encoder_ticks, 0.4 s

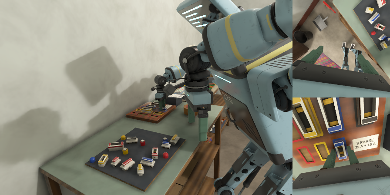R joints 107 88 -99 107 -95 74 -126, 384 -511 45, -1 0 -100, -57 -82 0, 35. L joints 7 133 32 133 126 -69 55, 345 259 268, 0 0 -100, 0 -100 0, 110. Torso joints 420. Base. Camera 488 774 539, 1 -95 -30, -100 2 -9
3262,3050,927,3267,966,2892,618,35,2132,3557,2412,3563,3478,1267,2676,110,420,0,0,2048

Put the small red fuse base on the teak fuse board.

3294,3047,982,3320,987,2977,694,35,2131,3557,2411,3562,3478,1267,2676,110,419,0,0,2048
